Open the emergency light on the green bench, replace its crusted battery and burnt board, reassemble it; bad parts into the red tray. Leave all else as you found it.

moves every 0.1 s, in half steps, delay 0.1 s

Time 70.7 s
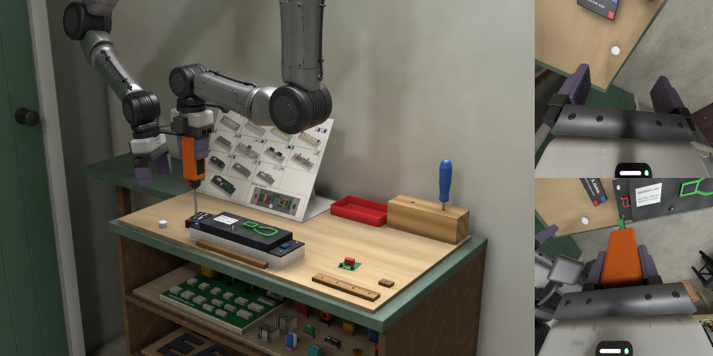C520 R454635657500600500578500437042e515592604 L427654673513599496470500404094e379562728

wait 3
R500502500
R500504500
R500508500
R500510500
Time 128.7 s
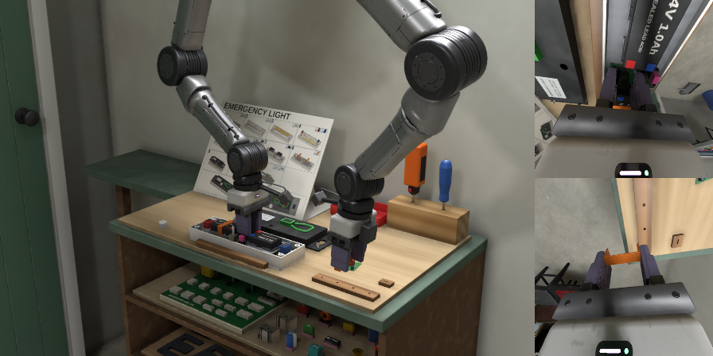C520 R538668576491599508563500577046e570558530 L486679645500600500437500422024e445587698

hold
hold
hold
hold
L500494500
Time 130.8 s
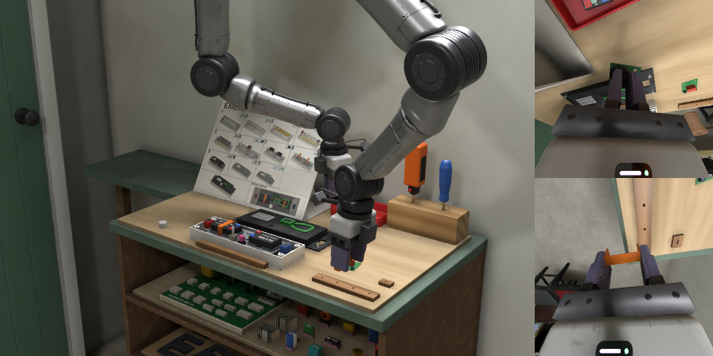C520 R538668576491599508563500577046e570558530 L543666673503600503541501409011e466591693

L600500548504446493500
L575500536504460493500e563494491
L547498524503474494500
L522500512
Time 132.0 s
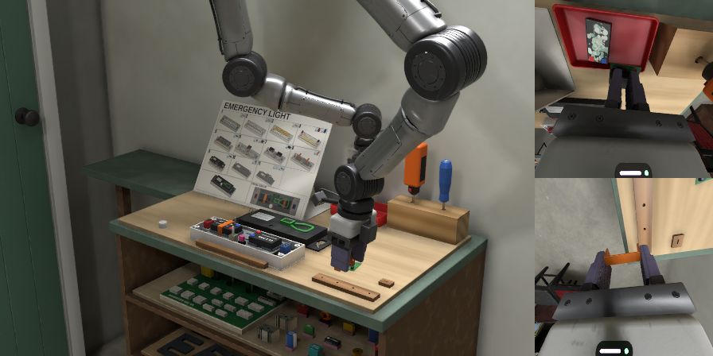C520 R538668576491599508563500577046e569558530 L563666683506600507572500431011e485591689

L510522510
L515536513
L517550515
L514558512
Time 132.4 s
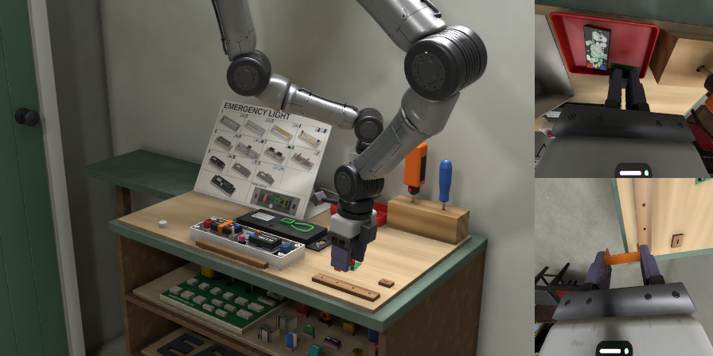C520 R538668576491599508563500577046e569558530 L565672685506600507572501431011e491589689

L508556509
L501546501
L499534501
L499520501
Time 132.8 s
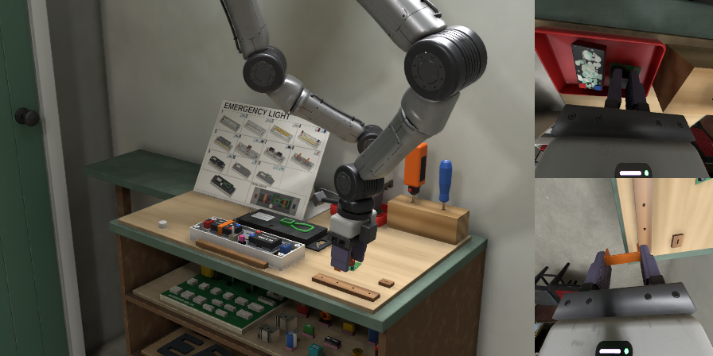C520 R538668576491599508563500577046e569558530 L567683686506600507572501431011e499587687

L500510500500500500510
L501504499500500500508
hold
hold
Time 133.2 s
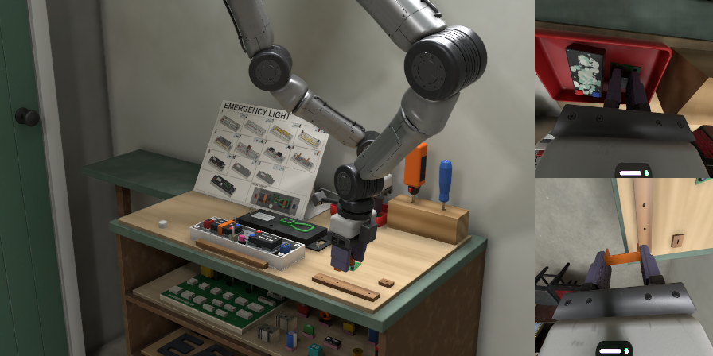C520 R538668576491599508563500577046e569558530 L567685686506600507572500431017e501587687

hold
hold
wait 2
L500488500
L499476499
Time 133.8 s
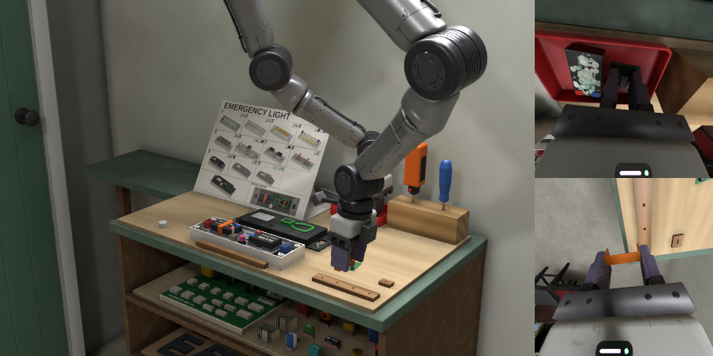C520 R538668576491599508563500577046e569558530 L567684686506600507572501431019e501587687

L493458496
L486446485
L471446467
L454458445
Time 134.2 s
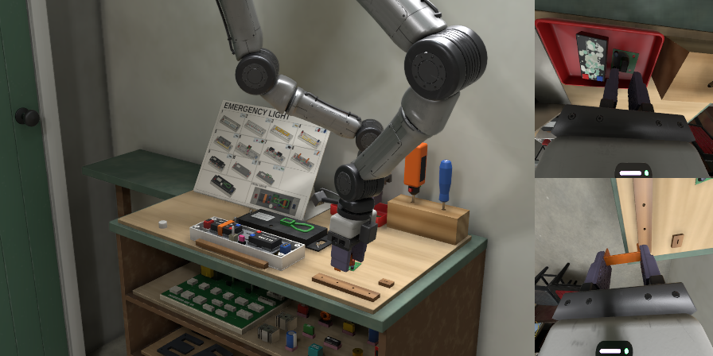C520 R538668576491599508563500577046e570558530 L565675684506600507572500431019e492589688

L436470423e424512472
L428478411e423508465
L424482407e425504458
L422482406e426498454
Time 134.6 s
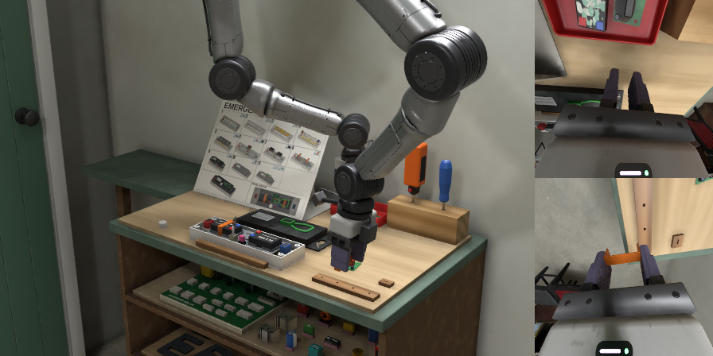C520 R538668576491599508563500577046e570558530 L552669669506600507572501431019e477592682

L422480406e429494454
L424480410e435492454
L426482413e439490456
L433484420e448488459
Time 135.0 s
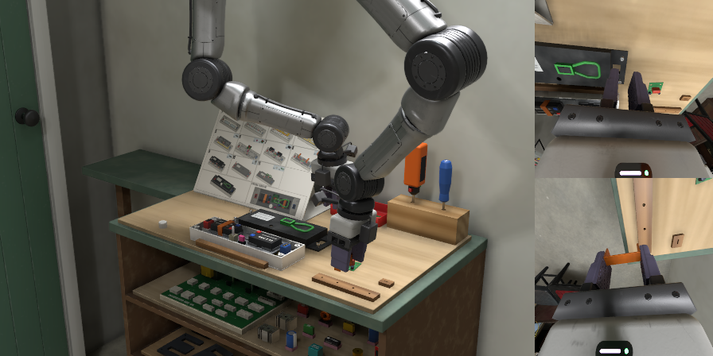C520 R538668576491599508563500577046e570558530 L536664649506600507572501431019e462591673

L451488439
L469492464
L486496483
hold
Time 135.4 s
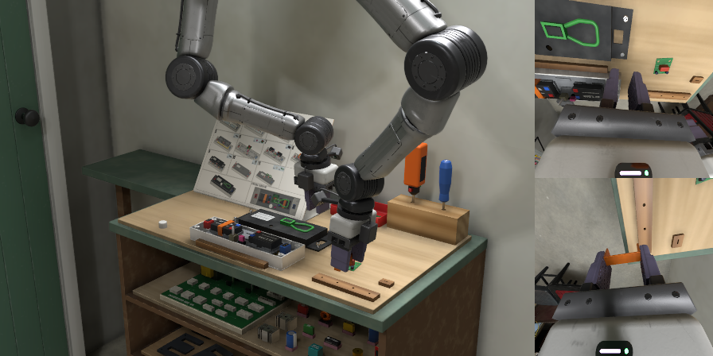C520 R538668576491599508563500577046e570558530 L527662638506600507572501431019e454589666

hold
hold
hold
B503494502
B509484504
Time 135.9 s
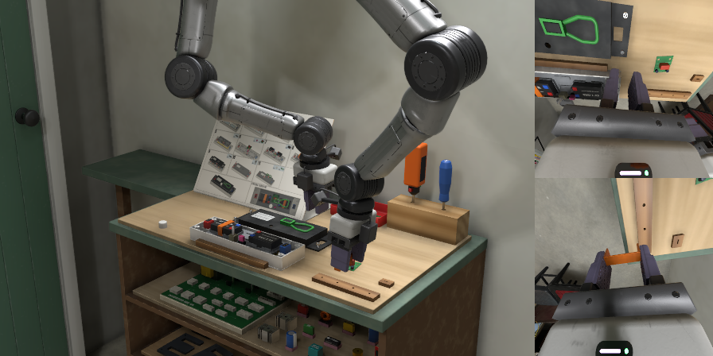C520 R538668576491599508563500577046e569558530 L527662637506600507572501431019e454588665

L503500497 B516472507
B522461509
B527452511
B530446512
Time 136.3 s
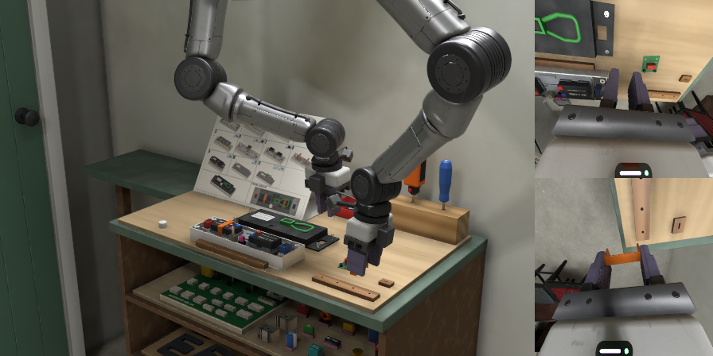C520 R548668570491599508562500579046e580558524 L535662631506600507573501432019e462588657

B531443513
B530443513
B528445513
B525451512
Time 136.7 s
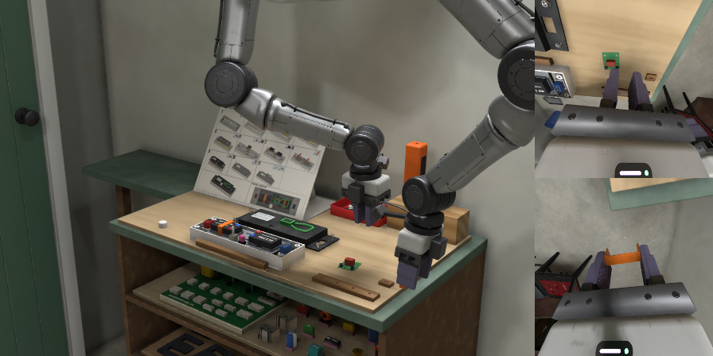C520 R573668553490599507559500581046e610558507 L558662614506600508576500435019e485588635

B521459510
B515469507
B509480504
hold
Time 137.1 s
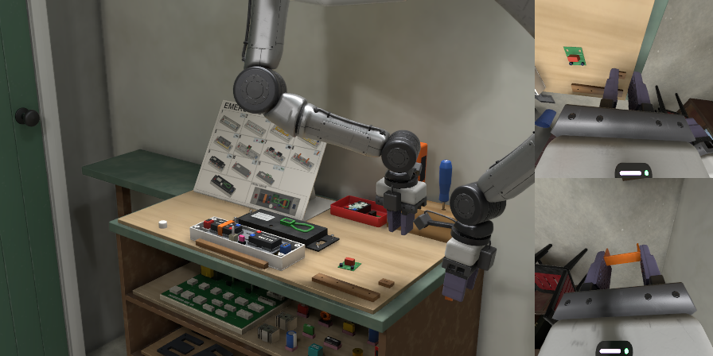C520 R589667543490599507556500583046e624558499 L572662603506600508578500437019e497588624

hold
hold
hold
hold
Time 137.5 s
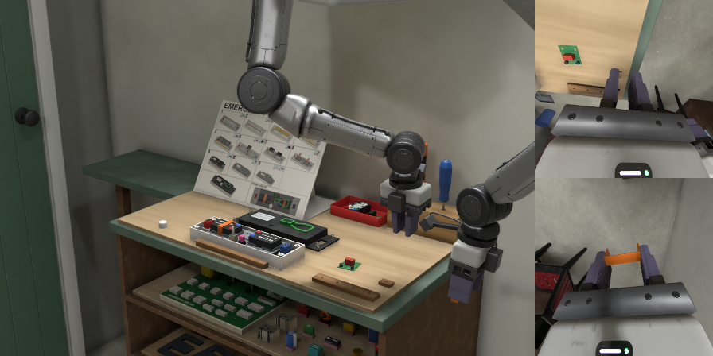C520 R589668543490599507556500583046e624558499 L572662603505600508578501437019e497588624

hold
hold
Le502502511
Le509508530
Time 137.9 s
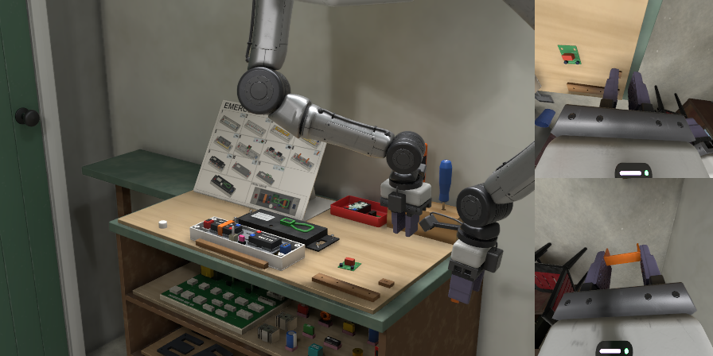C520 R589668543490599507556500583046e624558499 L572662603506600508578501437019e497588624

Le514510541
hold
hold
hold
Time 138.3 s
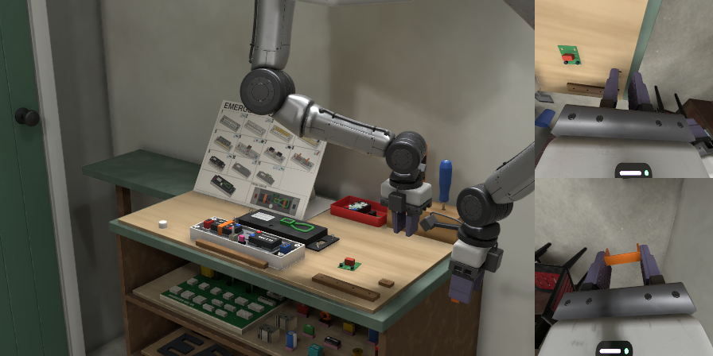C520 R589668543490599507556500583046e624558499 L572662603506600508578501437019e499590630

R499500501
R496500501 L499500501 B500499502
R490500501500502500500 L494500503500502500500 B501497504
R487500501500504500500 L491500503500504500500 B502495507
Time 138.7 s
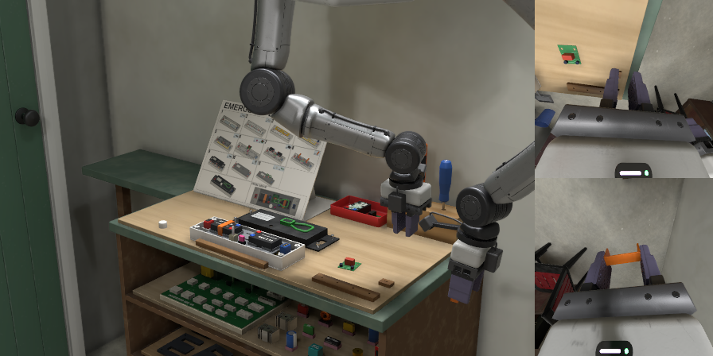C520 R588668543490599507556500583046e624558499 L572662603506600508578501437019e499590630

R486500502500504500500 L493500504500504500500 B503494509
R480500502500504500500 L490500504500504500500 B504492511
R476500503500506500500 L487500507500506500500 B505490513
R473500503500506500500 L486500505500506500500e490500518 B505489515
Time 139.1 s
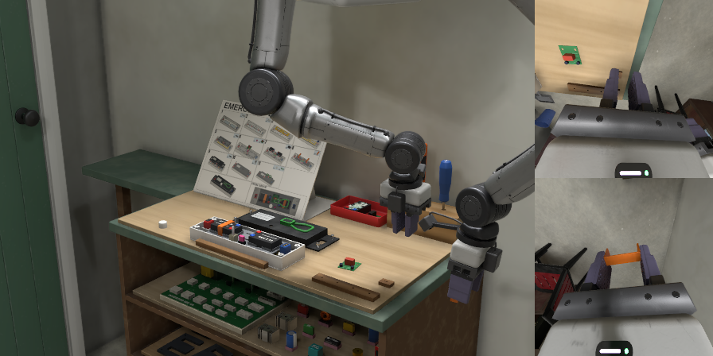C520 R588668543490599507557500582046e627559499 L572662603506600508578501437019e498590629

R472500505500506500500 L486500508500506500500 B505488517
R467500506500506500500 L483500511500506500500 B505487518
R464500506500508500500 L483500511500508500500 B506486520
R464500506500508500500 L483500511500508500500 B506485520
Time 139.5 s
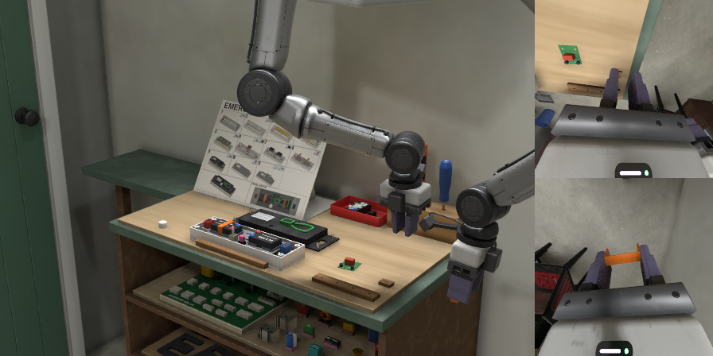C520 R588668543490599507556500583046e633563500 L572662603506600508578501437019e497589626

R464500509500508500500 L481500512500508500500 B505484521
R464500506500508500500 L480500511500508500500 B505484521
R463500507500508500500 L483500511500510500500 B506484521
R467500512500508500500 L485500517500508500500 B505484521
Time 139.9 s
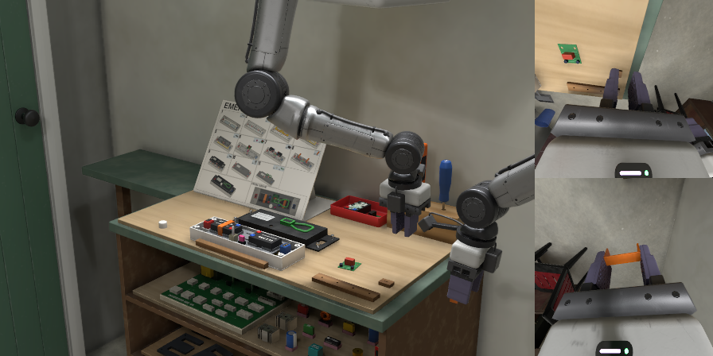C520 R588668543490599507556500583046e637565500 L572662603506600508578500437019e496589623

R467498509500508500500 L483500514500508500500 B504484520
R467500506500508500500 L481500509500508500500 B504485519
R471500510500508500500 L487500512500508500500 B504486518
R473500509500508500500 L488500514500506500500 B503487518
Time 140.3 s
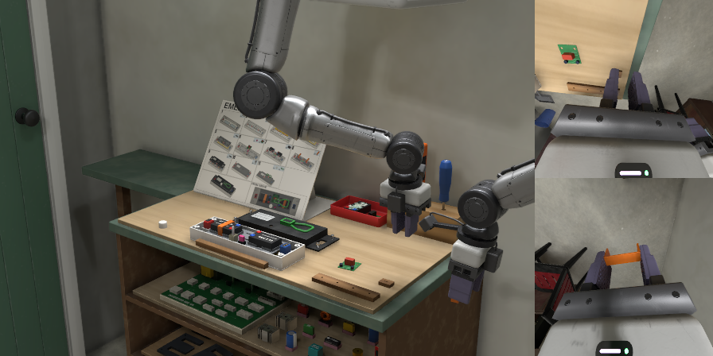C520 R589668543490599507556500583046e642569501 L572662603506600508578500437019e495589620

R474500508500506500500 L488502511500506500500 B503488516
R477500505500504500500 L488500508 B503490513
R483500508500504500500 L493500510500504500500 B502491511
R484500504500504500500 L493500507500504500500 B501493510
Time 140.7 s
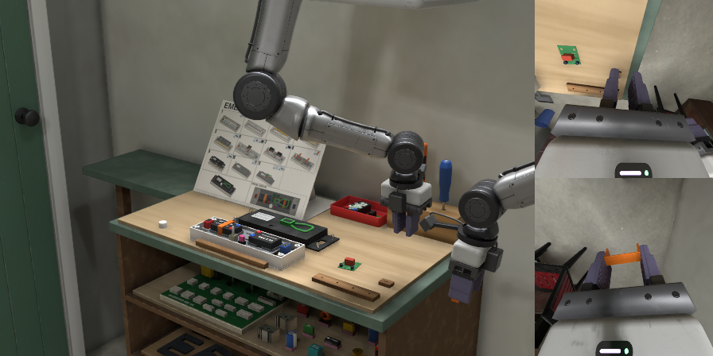C520 R589668543490599507556500583046e647572503 L572662603506600508578500437019e495588616

R487500501 L493500504 B501494508
R494500503500502500500 L497500506500502500500 B501496505
hold
L500500500
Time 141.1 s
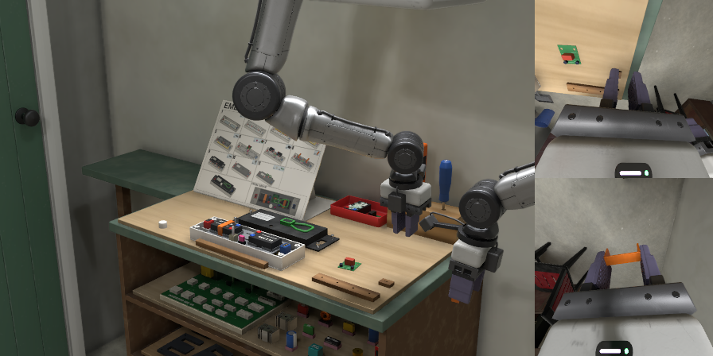C520 R589668543490599507556500583046e648573504 L572662603506600508578500437019e495588615

R499500501
hold
hold
L496502501500490500527
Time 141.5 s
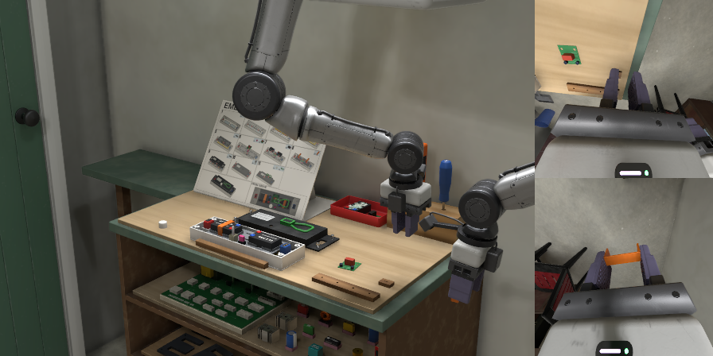C520 R589668543490599507556500583046e648573504 L572662603506600508578500437019e494588615

L489504505499478501500
L478508509496458501500
L473512515493440501500
L464516517491424503500
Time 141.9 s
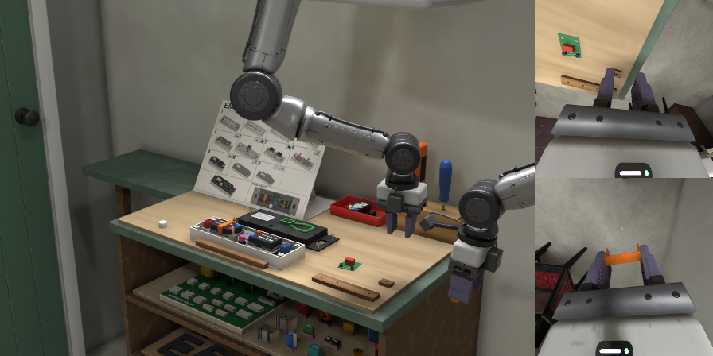C520 R589668543490599507556500583046e648573504 L569663605504600507590500456034e493587612

L458518520490414501500e479486451
L454520521493408501500e479484448
L455520523494408500500
L457520521497408500500
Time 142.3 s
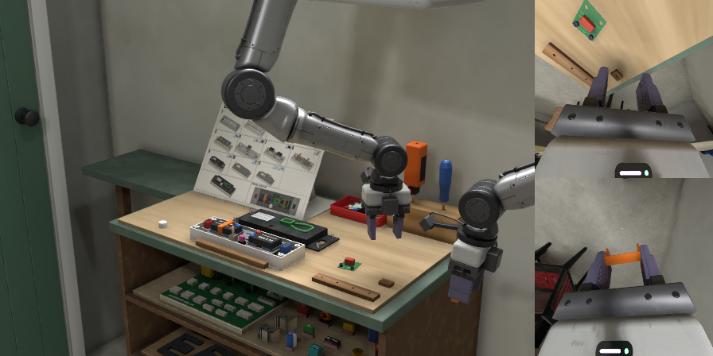C520 R589668543490599507556500583046e648573504 L560667609500600501599500517046e488584602

L457520521499410501500
L461518520500418500500
L468514519500430500500e507486458
L477510513500450500500e505492473
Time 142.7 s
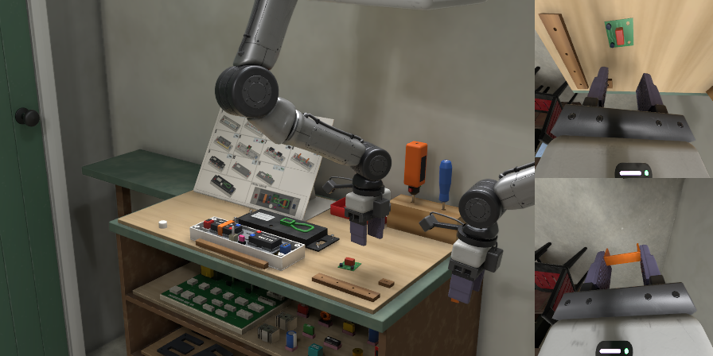C520 R589668543490599507556500583046e648573504 L551671613500600499566500575046e489580586

L484506509501468501500e505496482
L493504504501484501500
hold
L501500501
